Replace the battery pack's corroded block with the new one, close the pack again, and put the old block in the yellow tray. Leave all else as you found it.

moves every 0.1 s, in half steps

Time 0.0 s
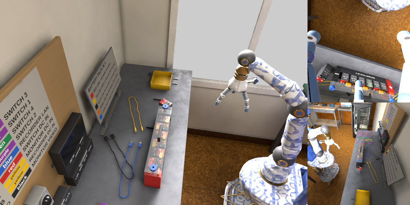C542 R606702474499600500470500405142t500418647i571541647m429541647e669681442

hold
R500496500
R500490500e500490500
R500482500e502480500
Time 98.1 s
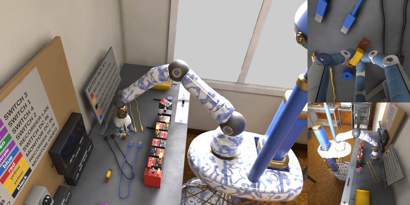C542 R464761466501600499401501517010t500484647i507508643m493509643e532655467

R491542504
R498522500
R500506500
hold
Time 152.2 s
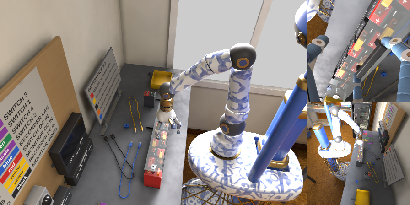C542 R520726444500600500401500516103t500433647i550525649m450525648e584614435

R500508502
R500510500
R500510500
R500508500
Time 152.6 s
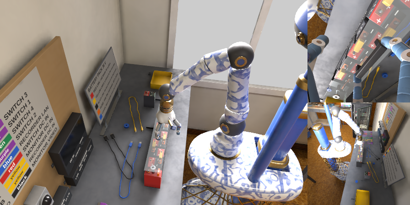C542 R520728445500600500401500517103t500433647i550525649m450525648e582614437

R500508500
R500510500
R500510500
R502510500
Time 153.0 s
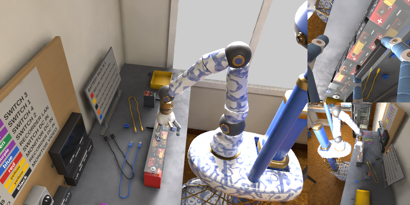C542 R520731445500600500401500517103t500433647i550525649m450525648e581615438

R502506500
hold
R500498500
hold
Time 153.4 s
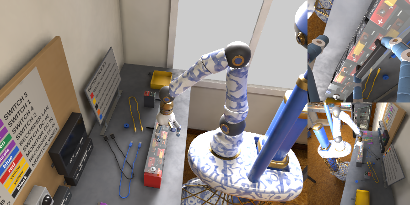C542 R520731445500600500401500517103t500433647i550525649m450525648e580615438

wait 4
R500500500i493499500m507499500
Ri500500501m500500501
Rt500499500i501501500m499501500
Rt500498500i501501500m499501500
Rt500497500i501501500m499501500
Rt500496500i502502500m498502500
R500496500i506505499m494505499
R500490500t500500499i506506499m493506499
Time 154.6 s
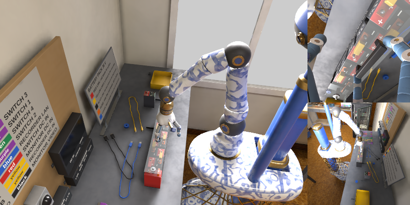C542 R520731445500600500401500517112t500428647i553528649m447528649e581615438

R500482500i506506498m494506498
R500474500t500502500
R500472500i502503499m498503499
R500476500t500501500
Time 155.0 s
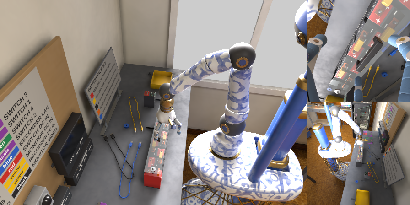C542 R520726444500600500401500517122t500430647i559533647m441533647e584614435

R500486502t500501500
hold
R500500500
Ri501500500
R496498503t500503500i498499500m502499500
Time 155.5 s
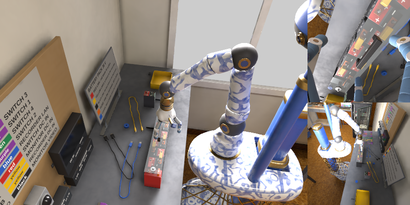C542 R520724445500600500401500517122t500431647i559534647m440534647e585614434

R486492511t500509500i493496500m507496500
R470486524500502498500t500512500i490495500m510495500
R445488543t500510500i490494500m510495500
R424498560500502500500t500506500i490494500m510494500
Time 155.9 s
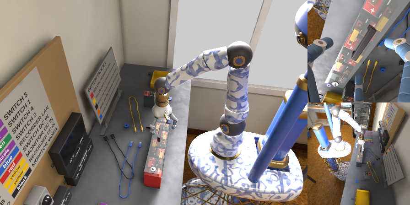C542 R513722450501600500402501518101t500442647i550529647m449529647e580615440

R415514565500504502500t500504500i490494500m510494500
R418528563500504502500t500504500i490494500m510494500
R422544560502504502500t500506500i490494500m510494500
R424558558502504502500t500508500i490494500m510494500
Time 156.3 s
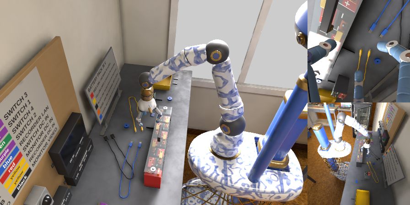C542 R495728464501600499402501521079t500448647i539522647m461523647e564623456

R427564555t500509500i489494500m511494500
R427566555502504502500t500512500i489494500m511494500
R425564557t500512500i495497500m506497500
R425564555501504504500t500512500i495497500m505497500e437576543
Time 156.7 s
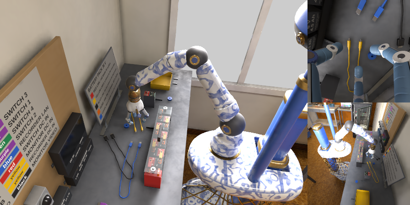C542 R479741476502600499403502523053t500461647i527516647m472516647e548637467

R427564555501504504500t500506500i498499500m502499500e442580540
R435562551t500505498i490494497m510494497
R452552536502502502500t500502500i499499500m502499500
R471540520t500503500i496498499m503498499
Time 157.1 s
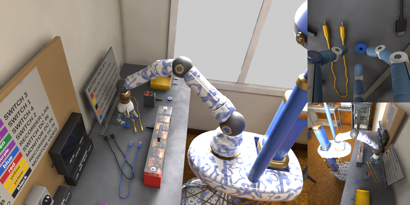C542 R466754486501600499403501526038t500469646i521512646m479512646e536654474

R487522509t500511497i489494495m511494495
Rt500503500i502501500m498501500
Rt500500501
Rm492504503
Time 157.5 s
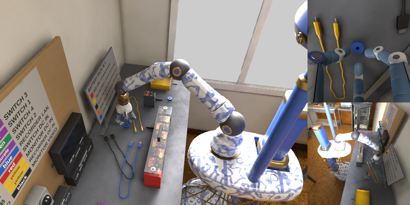C542 R464757487500600500403501526033t500474646i520512645m480512645e535656474

R500502500
R502518498
R504536497500500502500
R504542497
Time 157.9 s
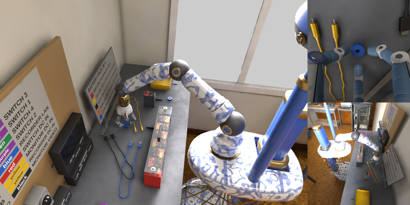C542 R465761487500600500403500526040t500472647i524514646m476514646e534658474

R502538500
R500524500
hold
hold
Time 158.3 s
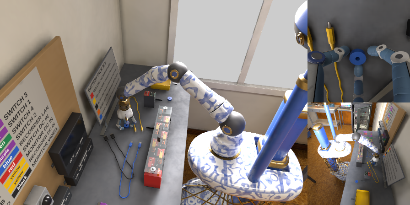C542 R465767487500600500403499526040t500472647i524514646m476514646e533660475

hold
Rt500503500i499499501m502499500
Rt500505500i497498501m504498500
Rt500505500i496498500
Rt500505500i495497500m504498500
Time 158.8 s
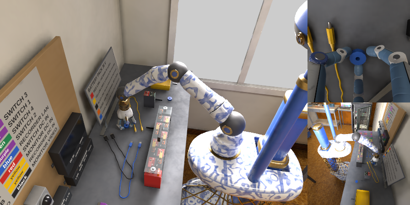C542 R465767487499600500403499526032t500477647i521512647m479512646e533660475

Rt500504500i495497500m504498500
Rt500501500i498499500m502499500
Rt500504498i496498497m505497497
Rt500507496i492495495m509494495
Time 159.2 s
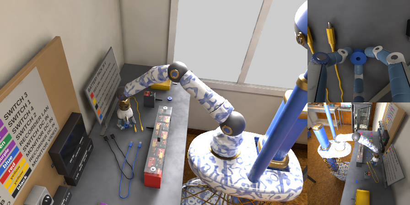C542 R465767487499600500403499526027t500479646i518511646m481511646e533660475

Rt500510496i489494494m511493494
Rm511493495
hold
Rt500509496i489494495m511493495
Ri489493495
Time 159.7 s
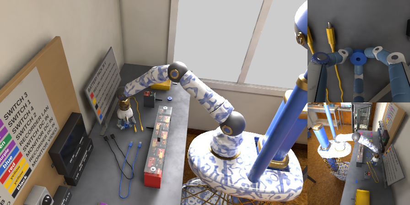C542 R465767487499600500403499526026t500480646i518510645m481511646e533660475

R502496500t500510496m512492494
R503480495500494500500
R507462484500482500500i488493495m513492494
R517448460500452500500t500510495i488493494
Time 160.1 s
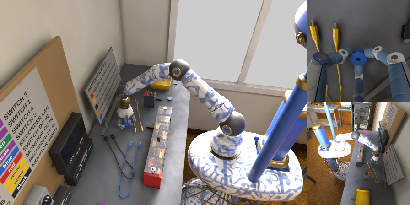C542 R466761484499600500401499515026t500480646i517510646m481511646e534657474

R528442435500424498500t500511495m513491493
R536442422498408498500i487492493m514491493e540448494
R537444416498400498500t500512495e542452496
R537444417498398498500e537456493
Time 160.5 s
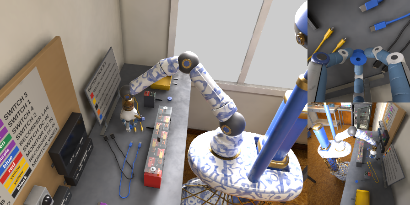C542 R474749468499600500414499448025t500480646i517510646m481511646e543645472

R537444416500398498500e537460491
R537446416500398498500
R536446414498398498500
R536446414498398498500
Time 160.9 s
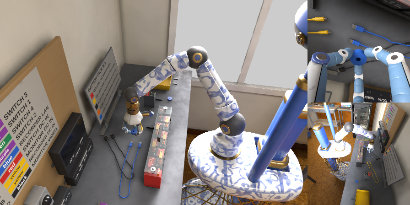C542 R482737449499600500474500404025t500480646i517510646m481511646e550637469

R538450413497398496500
R539456409497398496500e516486497
R539464407498398498500e510492500
R541474407500398498500e500498498
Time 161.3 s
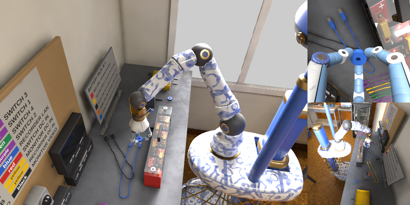C542 R490728429500600500548500413025t500480646i517510646m481511646e555633467

R543480404500400498500e491504498
R542480402498398498500
R541482405498400498500
R541484405498402498500
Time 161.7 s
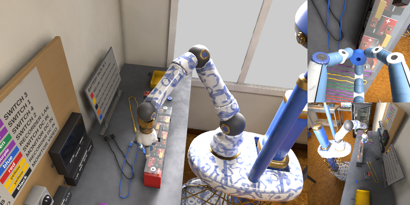C542 R500724409500600500595500470025t500480646i517510646m481511646e552634466

R536484412500408498500
R529488431500428498500
R520492453498452498500
R512496475498474498500
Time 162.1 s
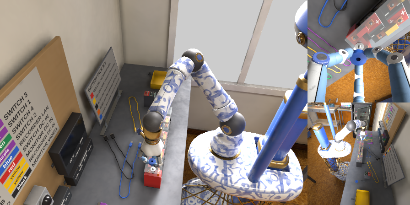C542 R505722395500600500598500518025t500480646i517510646m481511646e545637463

hold
hold
hold
R502516502m514490493
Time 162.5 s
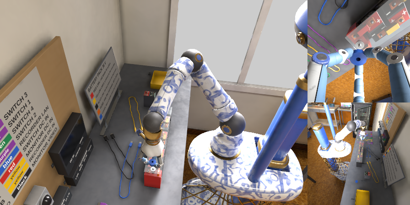C542 R506722395501600500598500519025t500480646i517510646m481511646e545637462

R505532503
R505540503
R505538503
R502528502
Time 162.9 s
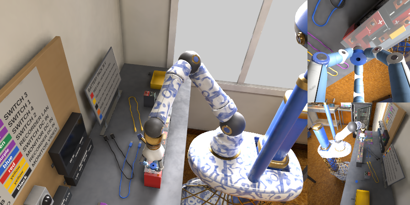C542 R507730396501600500598499519025t500480646i517510645m481511646e543639462

R500518500
hold
R500502500
hold
hold
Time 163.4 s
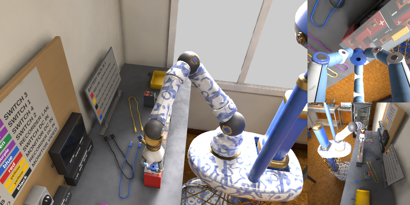C542 R507732395501600500598500519025t500480646i517510646m481511646e542639462

R500500500500530500500e506494497
R500500502500562502500
R500500502500588502500
R502500500500604500500
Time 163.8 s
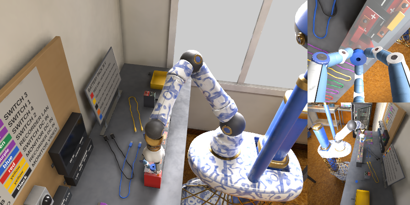C542 R507732395500600500598500479025t500480646i517510646m482511646e545635459

R500500502500612500500
R500500502502614500500
R502500500502614500500
R500498500500614500500e523474461
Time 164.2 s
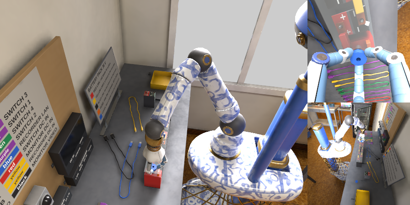C542 R507732395500600500549500413025t500480646i517510646m482511646e551628449

R500498502500614500500
R500500502500614500500
R500500500502614502500i487491494m514488492
R500498500502614502500
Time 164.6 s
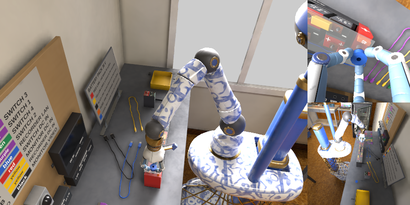C542 R507732395500600500467500406025t500481646i518510646m482512646e555623441

R500498500500614500500
R500500502500614500500e512492477
R500500502500614500500
R500498500500614502500
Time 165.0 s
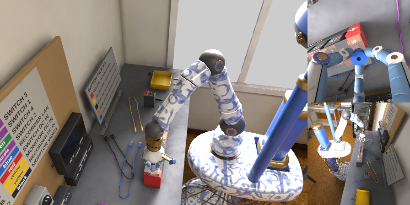C542 R507732395500600500407500464025t500480646i519510646m482512646e558621435

R500500500502612502500
R498500502502612500500
R498498502500614500500t500512494m512488492
R500500502500614502500i485493493
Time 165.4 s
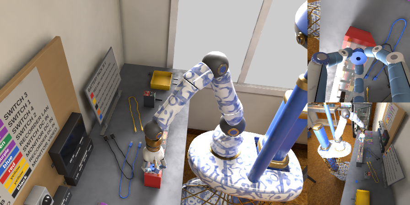C542 R506732395500600500411500546025t500480646i519509646m483511646e560620430

R500500502500614502500
R500498502502612502500e506498491
R498498502502612502500
R498500502500614502500
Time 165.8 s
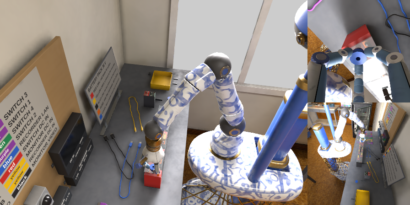C542 R506733395500600501476500597025t500479646i518509646m482510646e562620427

R500498502500616502500
R500498502500612500500i487494493
R500498502500598500500
R500498502500580500500
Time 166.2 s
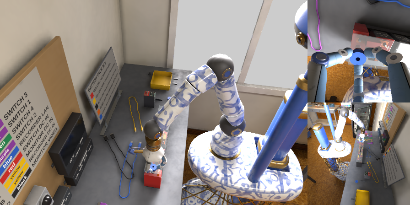C542 R506733395500600500554500584025t500479646i517510646m481510646e563619424

R500498502502548500500i488493494
hold
R500498500500502500500
hold
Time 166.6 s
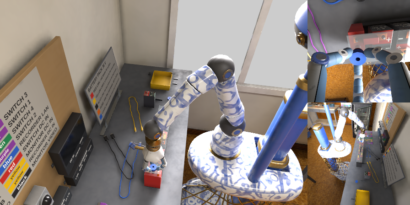C542 R506733395501600500571500570025t500479646i517510646m481510646e563619423

R500498502500498502500t500510496i491494496m511492495
R500498502500490500500t500503499i497498499m504497499
R500498502500480500500t500499500i501500500m499500500
R500500500500464500500t500499500i501501500m499501500
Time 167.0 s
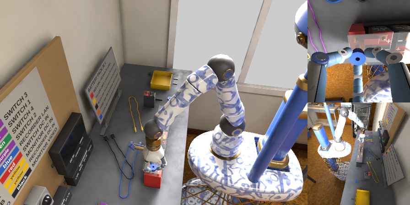C542 R506733395500600500565500576028t500478646i517511646m479509646e564619424

R500500500500446500500t500499500i502501500m499502500
R500500500500420498500t500498500i502501500m499502500
R500500500500400498500i502501500
R502500500500390500500t500499499
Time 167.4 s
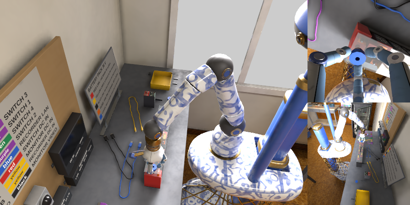C542 R506733395501600500515500599032t500475647i519512646m478511646e562620425

R502500500500388500500e494502520
R500498500500386498500i502501500
R498500502500386498500
R500500500498386498500
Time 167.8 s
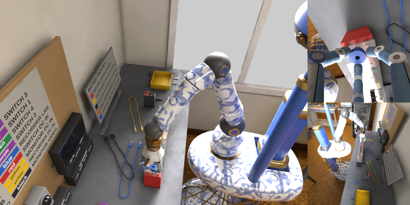C542 R506733395500600501435499576034t500475646i521513646m478511646e561620429

R502500500498388498500
R500500500500386500500t500499501i501500500m500501500
R500500500500388500500
R500500500500386498500i501500500e486506525
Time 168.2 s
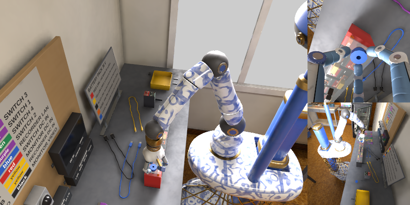C542 R506733395499600500400499502036t500474647i522513646m478512646e560621432

R500500500500386498500
R500498500500386498500m499501500
R502498500500388500500
R500500500500388500500e484512532
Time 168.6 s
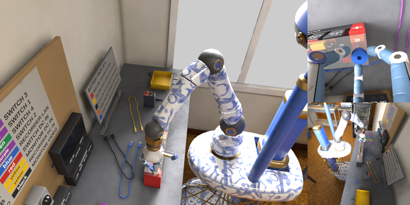C542 R507732395499600500433500426037t500474647i522513646m477513646e557622438

R500500500500388498500
R498500500500386498500
R500500498500386498500
R502500500500386498500
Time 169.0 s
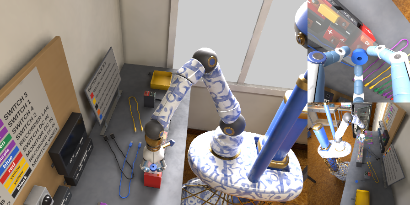C542 R506732395500600500511500401037t500474647i522513646m477513646e553625445

R500500500498388498500e476526543
R500500500498388500500
R500500500500386500500
R502500500500386500500e470538543
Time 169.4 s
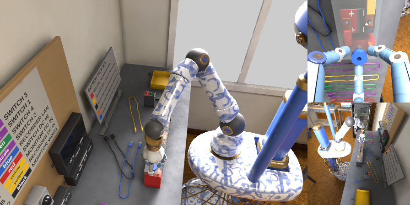C542 R507732395500600500582500443037t500474647i522513646m477513646e548631454

R500500498500390500500
R500500500500402500500
R500500500500422498500
R500502500500452500500
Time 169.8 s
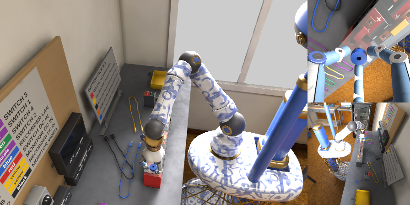C542 R507732395500600500599500512037t500474647i522513646m477513646e542639462

R500502500500484500500
hold
hold
R500498500500504500500t500503500i498499500m502499500
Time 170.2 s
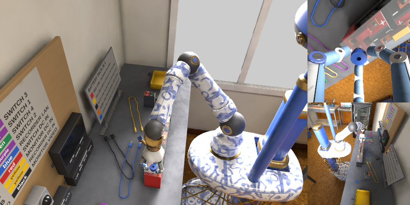C542 R506732395500600500598500519037t500474647i522513646m477513646e542640462

R500498500500506500500t500505500i496498500m504498500
R500500500500518500500t500505500m504498500
R500500502500536500500t500505500i496498500m504498500
R500500500500570500500t500504500i500500501m504498500
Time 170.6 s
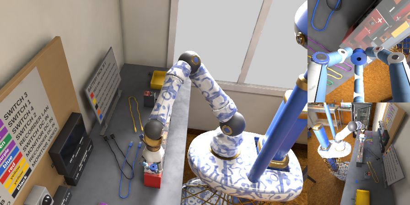C542 R506732395500600500600500504029t500479647i520511647m480512647e543638461

R502500500500600502500t500503498i496498498m504498498e523466469
R500500500500612502500t500508496i488494495m510493495
R500500500500616500500t500514493i481490490m516488491
R500498500500616500500t500515493i481490489m517488490
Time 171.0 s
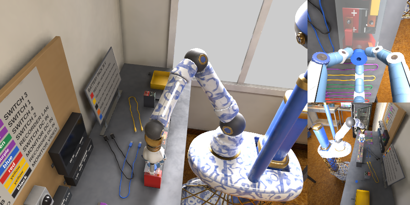C542 R507733395500600500573500432026t500480646i518510646m482512646e548630453

R500498500500616500500i482490490
R500498500500616502500m515488491
R498498502500616502500
R498496502500616500500m515487491
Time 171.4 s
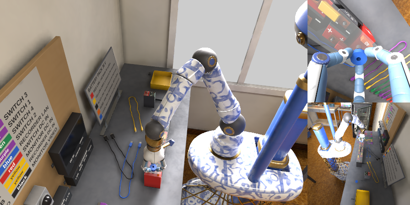C542 R507733395499600500495500400025t500480646i518510646m483512646e554624443

R498496502500616500500e517488470
R498498502502616500500
R500496502502616500500
R500496502500614502500
